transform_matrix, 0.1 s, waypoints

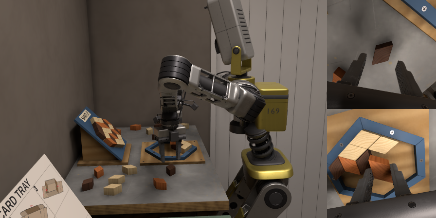R 301 -91 89, 0 0 -100, -10 99 0, 32. L 315 111 66, 0 0 -100, -90 -44 0, 54. Base. Camera 240 1313 538, 8 -97 -23, -100 -8 -2
right matrix: -0.995 -0.104 0.000 0.301 -0.104 0.995 0.000 -0.091 0.000 0.000 -1.000 0.089; gripper: 0.032
left matrix: 0.445 -0.896 0.002 0.315 -0.896 -0.445 -0.003 0.111 0.004 -0.001 -1.000 0.066; gripper: 0.054
base: 0.000 0.000 0.000

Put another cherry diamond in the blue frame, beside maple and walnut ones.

right matrix: -0.994 -0.109 0.001 0.302 -0.109 0.994 0.003 -0.092 -0.001 0.003 -1.000 0.089; gripper: 0.029
left matrix: 0.445 -0.895 0.002 0.315 -0.895 -0.445 -0.003 0.110 0.004 0.000 -1.000 0.066
